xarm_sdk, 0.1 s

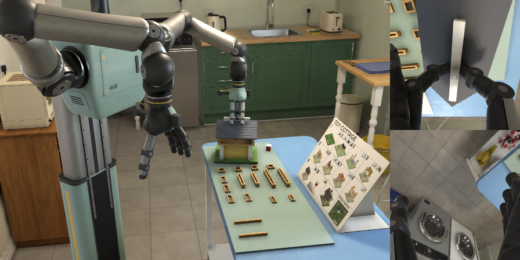R 496 -252 1242, 0 0 -100, 0 100 0, 126, tips 0 -75 145, 23 74 147, 0 74 147, -23 74 147. L 219 613 1012, 3 -8 -100, -48 87 -9, 6, tips 0 13 144, 23 -83 144, 0 -10 146, -23 -87 141. Base. Camera 1115 -977 1722, -54 75 -39, 82 57 -3
right.set_servo_cartesian([495.9, -252.3, 1242.4, -179.9, -0.1, 180.0])
right.set_gripper_position(850)
right.move_thumb(0.0, -75.3, 145.1)
right.move_index(23.0, 73.6, 146.7)
right.move_middle(0.0, 73.6, 146.7)
right.move_ring(-23.0, 73.6, 146.7)
left.set_servo_cartesian([218.5, 612.8, 1011.9, -175.0, -0.5, -151.4])
left.set_gripper_position(39)
left.move_thumb(0.0, 13.1, 144.3)
left.move_index(23.0, -83.2, 143.6)
left.move_middle(0.0, -10.4, 145.8)
left.move_ring(-23.0, -87.3, 141.0)
base.move(0.0, 0.0, 0.0)

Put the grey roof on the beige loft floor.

right.set_servo_cartesian([496.3, -252.3, 1242.3, -180.0, 0.0, 180.0])
left.set_servo_cartesian([217.7, 613.4, 1003.6, -175.6, -0.1, -151.0])
left.set_gripper_position(0)
left.move_thumb(0.0, -4.1, 136.4)
left.move_index(23.0, -87.4, 140.7)
left.move_middle(0.0, 15.2, 132.1)
left.move_ring(-23.0, -87.5, 140.9)
base.move(0.1, 0.0, 0.0)
